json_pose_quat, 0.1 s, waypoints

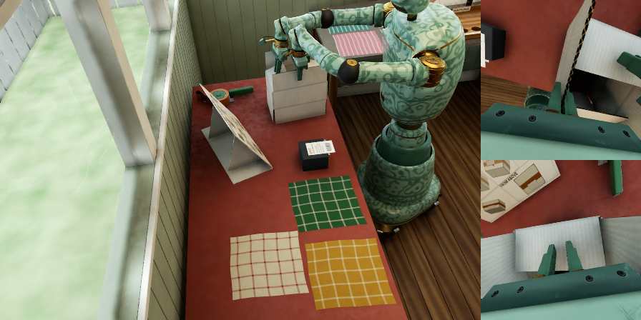R 641 -98 231, 19 19 -96, 16 -97 -16, 20. L 549 7 252, 1 -4 -100, 15 -99 4, 3. Base. Camera 743 1640 1353, 6 -72 -70, -99 3 -11
{"right": {"position": [0.641, -0.098, 0.231], "rotation": [0.087, -0.988, -0.071, -0.102], "gripper": 0.020}, "left": {"position": [0.549, 0.007, 0.252], "rotation": [0.018, 0.997, 0.076, 0.002], "gripper": 0.003}, "base": [0.000, 0.000, 0.000]}

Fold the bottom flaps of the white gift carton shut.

{"right": {"position": [0.643, -0.098, 0.215], "rotation": [0.086, -0.991, -0.074, -0.077], "gripper": 0.021}, "left": {"position": [0.550, 0.006, 0.252], "rotation": [0.018, 0.997, 0.077, 0.002], "gripper": 0.000}}
